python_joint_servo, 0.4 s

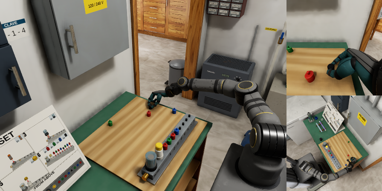R joints 69 87 72 67 -33 34 1, 623 -177 853, 19 68 -71, 95 -30 -4, 8, tips 13 24 104, 13 52 105, 6 37 59. Torso joints 531. Base. Camera 113 639 1579, 47 -68 -57, -83 -55 -2
arm.servo_j([1.199, 1.517, 1.259, 1.175, -0.581, 0.590, 0.012])
arm.gripper.move(0.008)
arm.move_thumb(0.013, 0.024, 0.104)
arm.move_index(0.013, 0.052, 0.105)
arm.move_middle(0.006, 0.037, 0.059)
torso.move(0.531)
base.move(0.000, 0.000, 0.000)

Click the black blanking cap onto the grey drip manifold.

arm.servo_j([1.379, 1.377, 1.265, 1.497, -0.604, 0.501, 0.132])
arm.gripper.move(0.000)
arm.move_thumb(0.014, 0.035, 0.101)
arm.move_index(0.015, 0.041, 0.102)
arm.move_middle(0.006, 0.037, 0.056)
